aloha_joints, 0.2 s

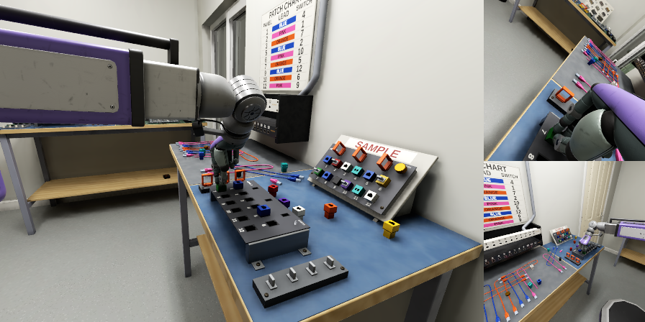R joints -16 86 57 37 -82 -87, 535 254 71, 1 0 -100, -14 99 0, 0, tips 15 40 122, 23 52 120, 6 50 121, -8 31 76, -18 32 68. Torso joints 692. Base. Camera 456 -275 285, 23 93 -29, 97 -24 2
[-0.275, 1.493, 0.057, 0.650, -1.423, -1.520, 0.00, 0.015, 0.040, 0.122, 0.023, 0.052, 0.120, 0.006, 0.050, 0.121, -0.008, 0.031, 0.076, -0.018, 0.032, 0.068, 0.692, 0.000, 0.000, 0.000]

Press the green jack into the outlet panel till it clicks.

[-0.275, 1.477, 0.059, 0.650, -1.416, -1.525, 0.00, 0.017, 0.051, 0.117, 0.023, 0.050, 0.119, 0.006, 0.047, 0.120, -0.008, 0.030, 0.073, -0.017, 0.032, 0.067, 0.691, 0.000, 0.000, 0.000]
